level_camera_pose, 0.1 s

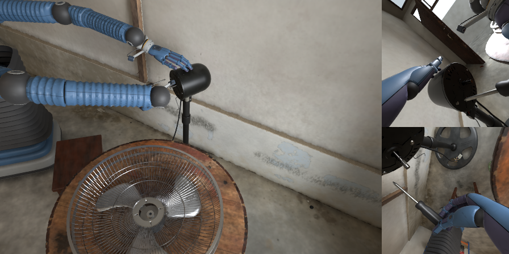R -203 781 952, -60 6 80, 1 100 -6, 22, tips 16 24 145, 23 61 142, 6 61 142, -10 45 133. L -60 766 1067, 44 89 -12, -81 46 36, 16, tips 62 -120 84, 26 -145 126, 5 -156 131, -14 -145 127. Camera 1616, 3 73 68, 100 -5 0
R449695488440506580501600494022t500500500i500500500m500500500r500500500 L485692517544589488419546536016t500500500i500500500m500500500r500500500

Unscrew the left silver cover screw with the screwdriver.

R449695488440506580502600494007t503530498i498483493m500490496 L485693517544589488419546536015t500499500
